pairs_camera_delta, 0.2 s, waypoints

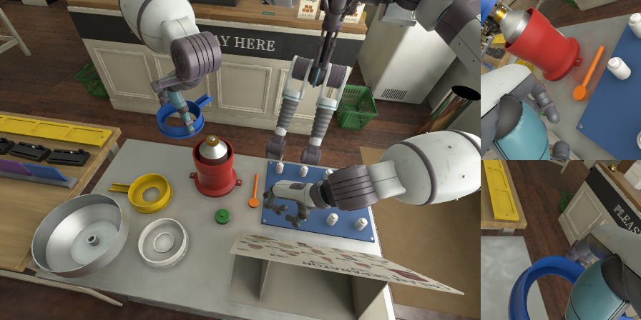R -189 -135 706, -4 65 76, -62 -61 49, 119, tips 22 -15 151, 30 135 152, 6 131 155. L 116 165 689, -19 77 60, 78 49 -38, 16, tips 24 -33 133, 26 -83 135, 8 -54 93. Camera 712, 3 -64 -77

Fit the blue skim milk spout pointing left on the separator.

R: position x=+26 y=-1 z=-21 rotation rx=+0.0 ry=+12.5 rz=+13.7 grip=-6 thumb thumb_x=-1 thumb_y=+13 thumb_z=+2 index index_x=-2 index_y=-20 index_z=+6 middle middle_x=+1 middle_y=-13 middle_z=+1 | L: position x=+0 y=+0 z=-1 grip=+1 thumb thumb_x=+0 thumb_y=+0 thumb_z=+0 index index_x=+0 index_y=+0 index_z=+0 middle middle_x=+0 middle_y=+0 middle_z=+0
